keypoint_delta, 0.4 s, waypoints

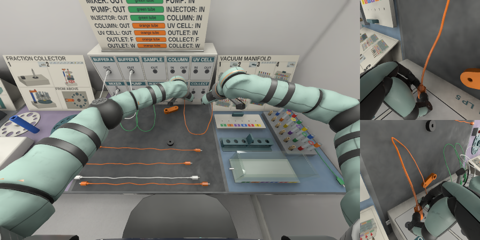R 144 377 423, 35 62 70, -87 49 1, 3, tips 15 28 90, 15 49 92, 5 38 52. L 25 471 542, -29 63 72, -91 -41 0, 4, tips 15 -27 90, 15 -49 92, 6 -38 52. Base. Head 0 46. Camera 1392, 0 78 62, 100 0 0

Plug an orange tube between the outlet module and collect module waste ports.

R500500501496503500504499499t500507496i501494496m500500500 L490519486522462535514458535t501485493i503514492m500500500 B500500500
